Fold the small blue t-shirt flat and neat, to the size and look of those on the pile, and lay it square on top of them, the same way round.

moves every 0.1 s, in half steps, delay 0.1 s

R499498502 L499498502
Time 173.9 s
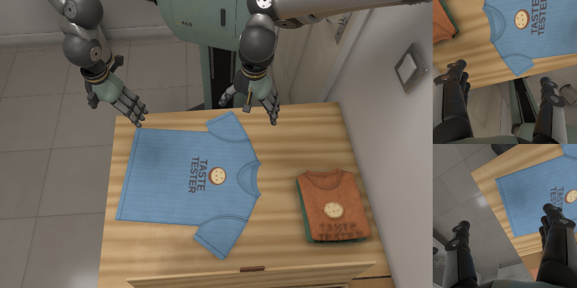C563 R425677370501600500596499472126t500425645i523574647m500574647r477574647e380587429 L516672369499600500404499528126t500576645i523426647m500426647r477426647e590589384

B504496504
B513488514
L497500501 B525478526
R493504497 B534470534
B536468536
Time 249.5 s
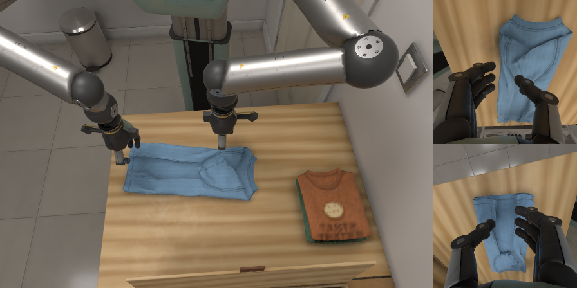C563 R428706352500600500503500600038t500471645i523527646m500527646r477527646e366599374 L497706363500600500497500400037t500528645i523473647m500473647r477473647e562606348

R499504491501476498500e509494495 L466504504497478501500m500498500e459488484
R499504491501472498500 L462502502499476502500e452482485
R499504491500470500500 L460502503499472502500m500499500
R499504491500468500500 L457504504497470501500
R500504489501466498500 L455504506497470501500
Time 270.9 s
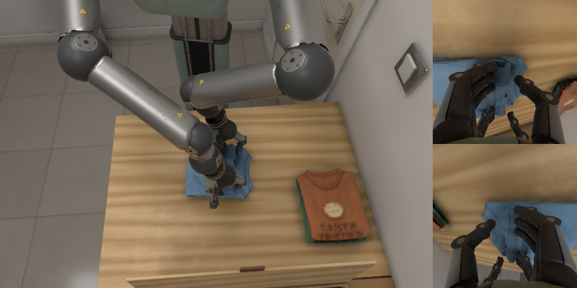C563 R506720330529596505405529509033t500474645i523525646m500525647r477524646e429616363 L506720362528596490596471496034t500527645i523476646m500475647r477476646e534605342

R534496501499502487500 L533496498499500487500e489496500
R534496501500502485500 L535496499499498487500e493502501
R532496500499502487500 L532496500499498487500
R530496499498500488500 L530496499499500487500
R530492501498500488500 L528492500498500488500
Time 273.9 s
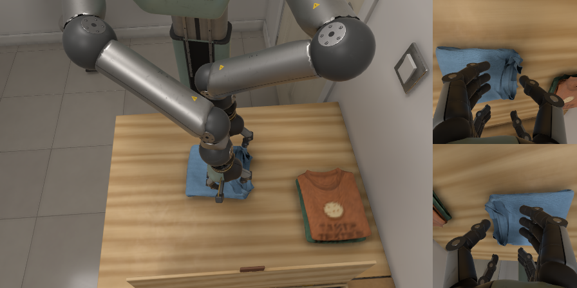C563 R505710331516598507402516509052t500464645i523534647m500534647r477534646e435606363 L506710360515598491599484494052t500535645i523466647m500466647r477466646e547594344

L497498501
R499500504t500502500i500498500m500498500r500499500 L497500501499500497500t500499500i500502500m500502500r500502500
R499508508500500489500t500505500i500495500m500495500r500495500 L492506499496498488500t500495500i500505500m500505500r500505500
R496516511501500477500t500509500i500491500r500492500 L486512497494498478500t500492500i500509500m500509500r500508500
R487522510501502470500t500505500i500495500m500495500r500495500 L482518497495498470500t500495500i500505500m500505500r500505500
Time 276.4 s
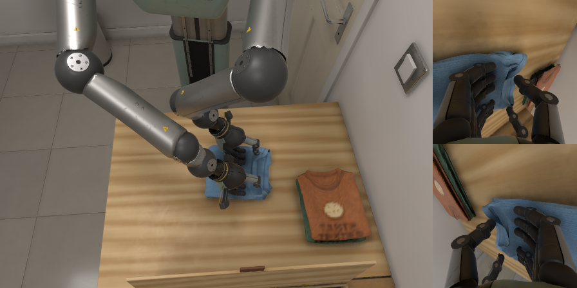C563 R521724331558581504419557511032t500474645i523524646m500524647r477524646e423628365 L520724358556582488582443500032t500525645i523476646m500476647r477476646e517608343

R519498501 L522498500
R517492500 L517492500
R513484501 L512484503
R504468501500500504500 L504468501501500503500
R495454502501498509500 L495456502501500507500
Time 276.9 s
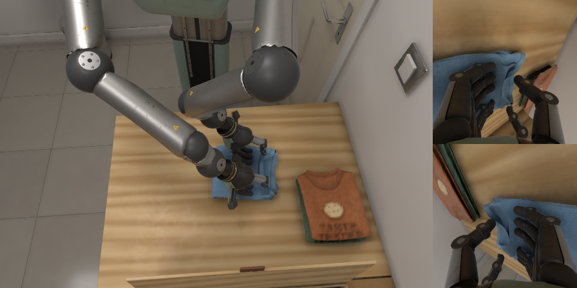C563 R525722331557582504418557511032t500474645i523524646m500524647r477524646e427626365 L525721358556582488582443500032t500525645i523476646m500476647r477476646e522604342

R481444503500498515500 L481446503500500515500
R465442506501498520500 L467444506501502520500
R450450506502498527500 L449450508503502525500
R439460506503498529500 L439462508503502529500
R442472505502496527500 L444474506501502529500e536466506
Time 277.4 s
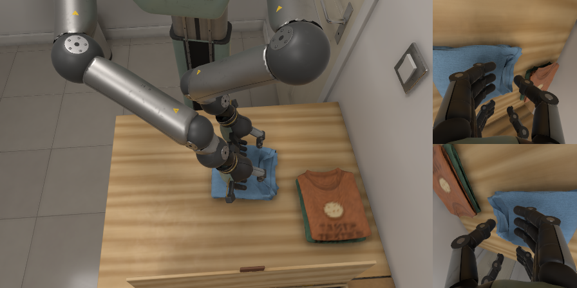C563 R517708332541591505409541510032t500474645i523524646m500524647r477524646e426611361 L516708359540591489591459498032t500525645i523476646m500476647r477476646e533591343

R453482505501496524500 L455484504502502522500
R473490504500498515500 L473492504501502513500
R490496503 L490496503
hold
hold
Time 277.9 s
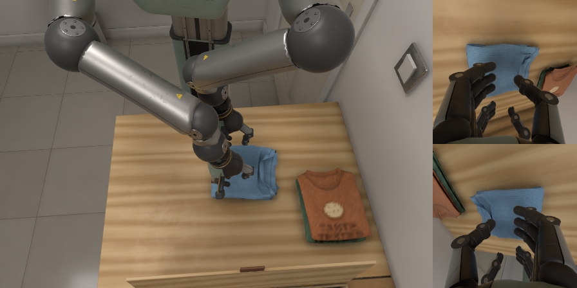C563 R508705332528596507404527509032t500474645i523524646m500524647r477524646e428606361 L508705359527596489596473496032t500525645i523476646m500476647r477476646e537587343

B500500499
B497497489
B491493471
B485489456
B482488448
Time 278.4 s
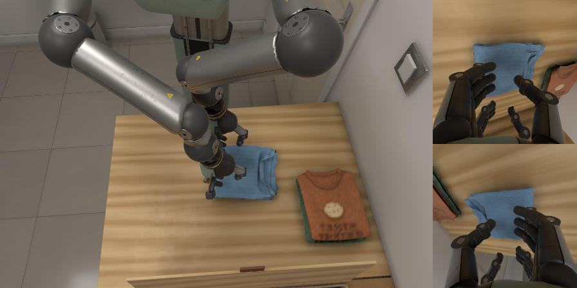C563 R497706333528596505405527516032t500474645i523524646m500524647r477524646e418606369 L499705360526596487596473488032t500525645i523476646m500476647r477476646e525587343

B483488451
B487491462
B494495481
B500497488
B503492478
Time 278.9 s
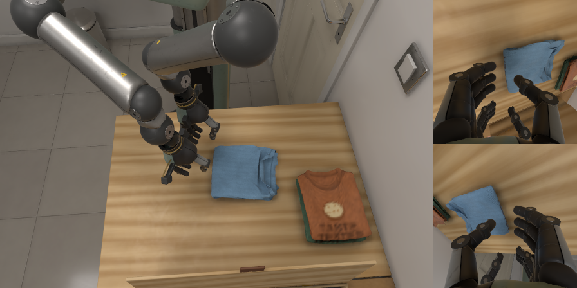C563 R479705339529596501408528527032t500474645i523524646m500524647r477524646e405606382 L483705365524596484593472477032t500525645i523476646m500476647r477476646e509588343

B505486460
B506481447
B507478441
B506478443
B505482452
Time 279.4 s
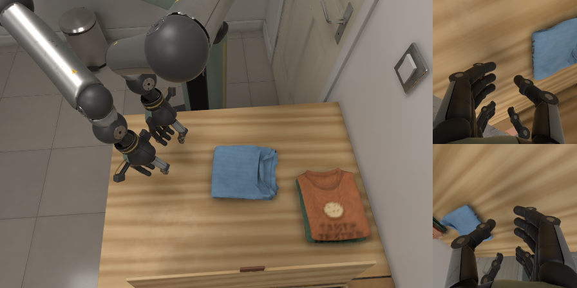C563 R442705340529596496415528545032t500474645i523524646m500524647r477524646e380606397 L452705365521596479587472460032t500525645i523476646m500476647r477476646e474587339

B503488468
B502496487
hold
hold
hold
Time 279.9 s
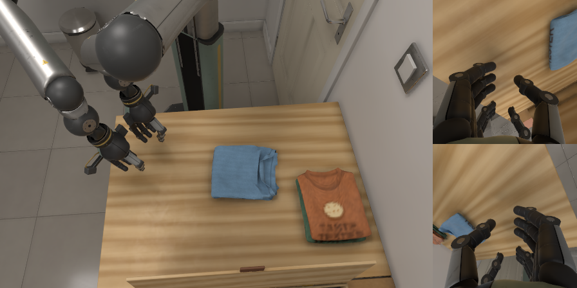C563 R434705341528596494417527549032t500474645i523524646m500524647r477524646e373606402 L445705365519596478585473455032t500525645i523476646m500476647r477476646e464587339

hold
hold
hold
hold
hold
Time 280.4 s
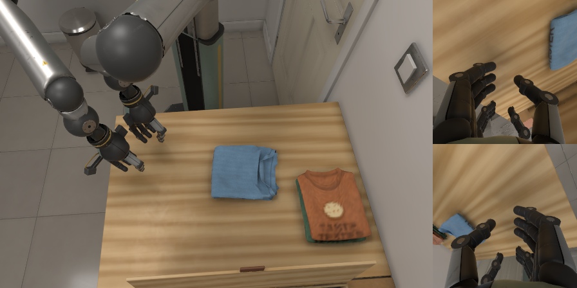C563 R433705341529596494417528549032t500474645i523524646m500524647r477524646e373606402 L445705366520596478585472455032t500525645i523476646m500476647r477476646e464587339

hold
hold
R499488504e503492499 L499490504e500492500
R499474504e503478499 L499474504e500476500
R499460504e503464499 L499458504e503462499
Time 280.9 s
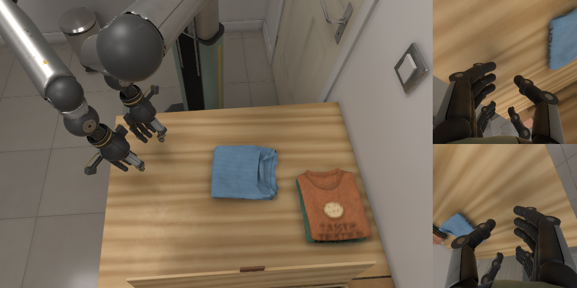C563 R433703341528596494417528549032t500474645i523524646m500524647r477524646e373603402 L445703365520596478585472455032t500525645i523476646m500476647r477476646e464585339

R500448504e502456501 L501448503e504454500
R501444503e500452500 L501446503e504450500
R499452502e503458499 L499454504e503458499
R499460504e503462499 L499458504e501462498
R499458504e503460499 L499456502e501458498
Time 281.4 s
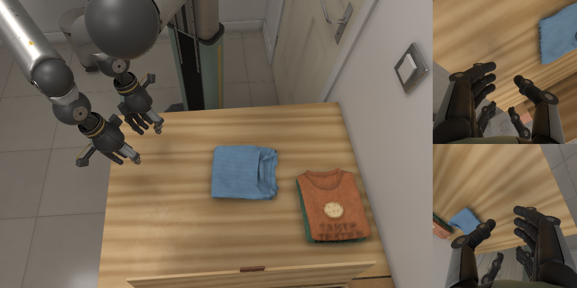C563 R434690341528596494417528549032t500474645i523524646m500524647r477524646e373591402 L445690365519596478585473455032t500525645i523476646m500476647r477476646e465572339

R499458504e503458499 L501458503e500458500
R499464504e504464500 L500466504e498466499
R500478504e504480500 L500480504e498480499
hold
L499498502
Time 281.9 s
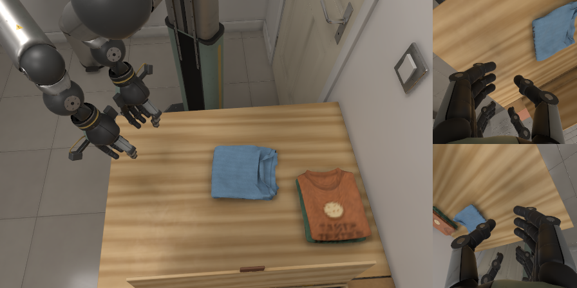C563 R434683341528596494417527549032t500474645i523524646m500524647r477524646e373584402 L445683366520596478585472455032t500525645i523476646m500476647r477476646e464565339

hold
hold
L506500502m500502499
L530510495501494503500t500497500i500504500m500505499r500503500
L556520488504490506500t500496500i500505500m500506499r500504500
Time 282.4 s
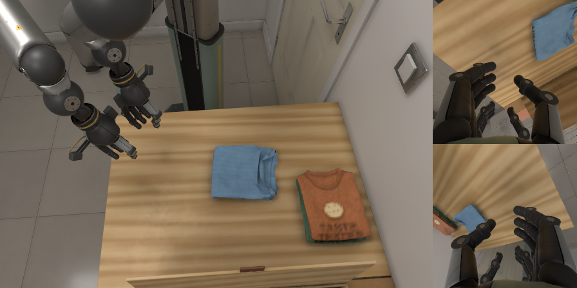C563 R433683341529596494417528549032t500474645i523524646m500524647r477524646e373584402 L447684365519596479586473456030t500525645i523476646m500477647r477476646e467566338

L571526485506488507500m500505500r500505500e612536467
L576528483506486507500t500496500i500505500m500504500r500504500e627546473
L573528484506486507500t500496500i500504500m500503500r500504500e640548485
Re503504499 L569526484505488509500t500496500r500504500e647548499
L569526484505488509500t500498500i500501500r500501500e649548515
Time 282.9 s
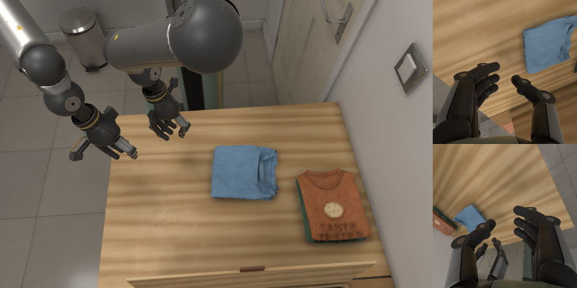C563 R434683341528596494417527549032t500474645i523524646m500524647r477524646e373584402 L467692359515598487592482466019t500520644i523483646m500483646r477482646e502577333

Re505500498 L571526485506488507500t500495498i500502499m500503499r500502499e650546530
L569526484506488507500t500499500i500501500m500501500r500501500e646542545
L569526483503486508500t500498500e630530557
L571530483504486506500t500496499i500502500m500501500r500502500e614526561
L570526481504488506500t500501501i500500501m500499501r500500501e598510561
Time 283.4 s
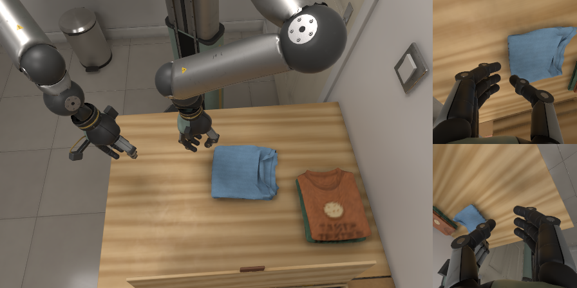C563 R434683341528596494417527549032t500474645i523524646m500524647r477524646e373583402 L487700354510599493597489477014t500517644i523484646m500485646r477484646e539587345

L570526481505488509500t500500501i500501500m500501500r500501500e584492559
L569526483505486509500t500502501i500499500m500499500r500499500e572490557
L568526482503486508500e561498557
L569528484504488506500m500499500
L566536486503490508500
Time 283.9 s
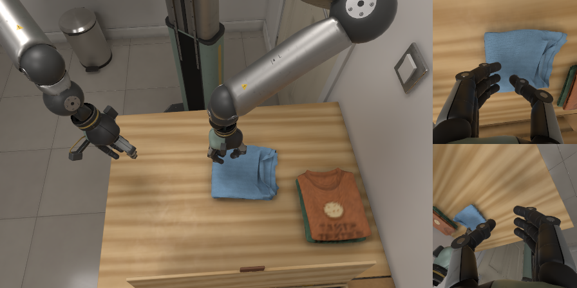C563 R434683341528596494417528549032t500474645i523524646m500524647r477524646e373583402 L506708348504600499599496488015t500517645i523484646m500484646r477484646e558586360

L560544485501490509500
L548544489500494506500
L533542494
L520538497
L510532502
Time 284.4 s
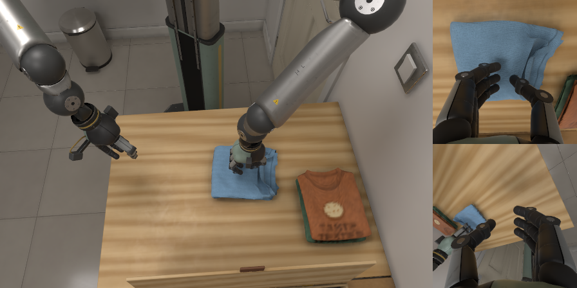C563 R434683341528596494417528549032t500474645i523524646m500524647r477524646e373583402 L518720345500600500600500493016t500517645i523484646m500484646r477484646e560587362

L503526503
L500522504
L499516502
L499510502
L499504502
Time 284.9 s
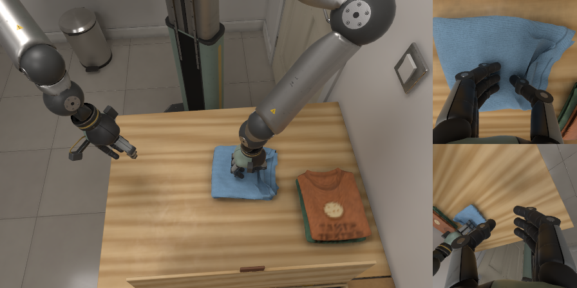C563 R434683341528596494417528549032t500474645i523524646m500524647r477524646e373583402 L519726345500600500600500493016t500517645i523484646m500484646r477484646e557590360

hold
hold
L503502503t500502500i500498500m500498500r500498500
L506504502t500506500i500494500m500494500r500495500
L506502502t500509500i500491500m500491500r500491500
L507500503t500512500i500489500m500489500r500488500
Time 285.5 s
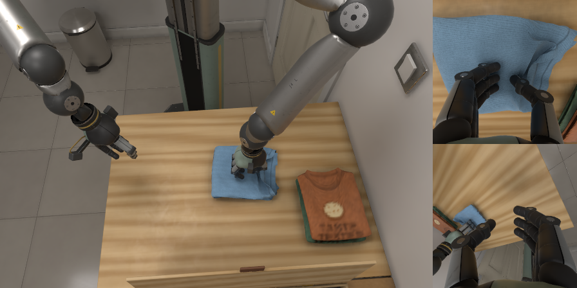C563 R434683341528596494417528549032t500474645i523524646m500524647r477524646e373583402 L519727344500600500600500493021t500520645i523481646m500481646r477481646e557590360

L507500503t500513500i500485500m500488500r500484500
L506498502t500516500i500482500m500485500r500481500
L506498502t500518500i500481499m500484500r500481499
L508498501t500518500i500484499m500486500r500484499
L508500501t500515499m500492500
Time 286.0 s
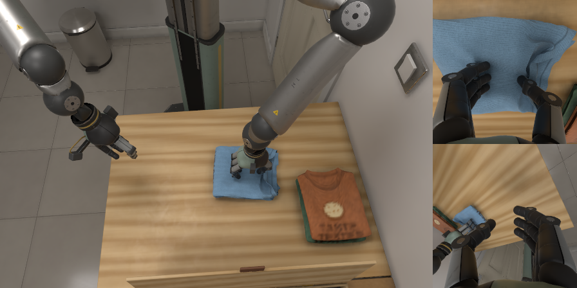C563 R434683341528596494417528549032t500474645i523524646m500524647r477524646e373583402 L521727344500600500600500493055t500536645i523461646m500463646r477459646e558589360

L507500503t500511499i500494500m500497500r500496500
L506498502t500498500i500501501m500501500r500501501
L506498500t500490500i500506501m500504500r500506501
L506498500t500486500i500508501m500506500r500508501
L507498503
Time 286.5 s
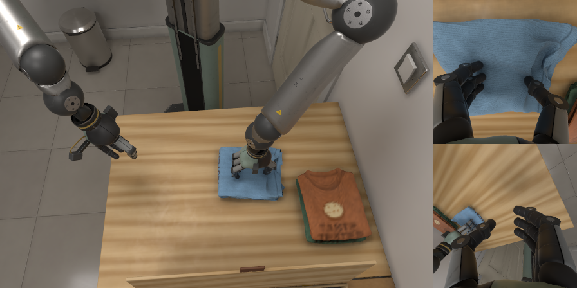C563 R434683341528596494417528549032t500474645i523524646m500524647r477524646e373583402 L523727344500600500600500492063t500540644i523457646m500460646r477456646e558589361

Lt500492500i500505500m500504500r500506500
Li500505500m500504500r500505500
hold
Lt500499500m500503500r500503500
Li500503500r500503500
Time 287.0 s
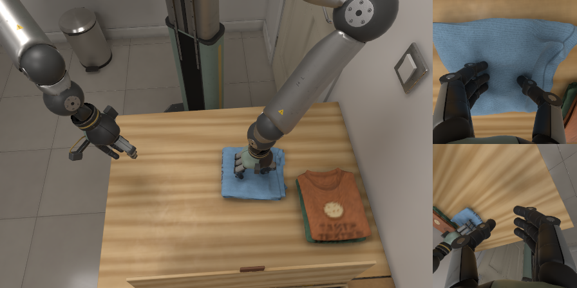C563 R434683341528596494417528549032t500474645i523524646m500524647r477524646e373583402 L524727344500600500600500493047t500531644i523464647m500466646r477463647e558589361

Lm500502500
L499498502
L499488502t500501500
L499474502
L497462503
L491456505501500498500t500506501i500499500m500497500
L481454505500500494500t500508501i500497500m500495500r500498500
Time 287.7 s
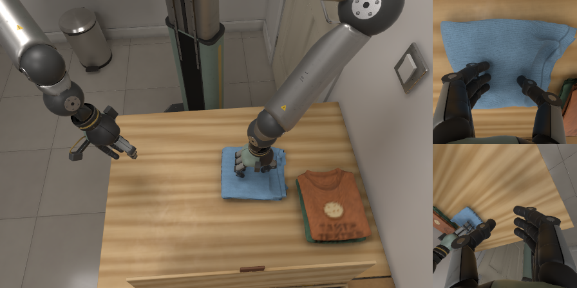C563 R434683341528596494417527549032t500474645i523524646m500524647r477524646e373583402 L523721344500600500600500493046t500531644i523465647m500467646r477465647e562586365

L468454504500500489500
L454460503499500482500t500505500
L444466506498500478500
L435474506499500476500
L431482507499500476500
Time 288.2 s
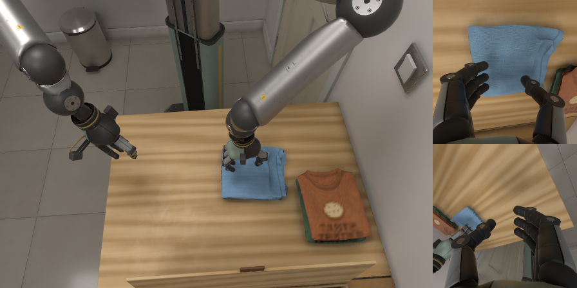C563 R434683341528596494417527549032t500474645i523524646m500524647r477524646e373583402 L513711345514599499599486493059t500539645i523463647m500463646r477463646e553589356

L437492507499502476500
L447498504498500478500
L461504506497500481500
L474508505497500486500
L487506506
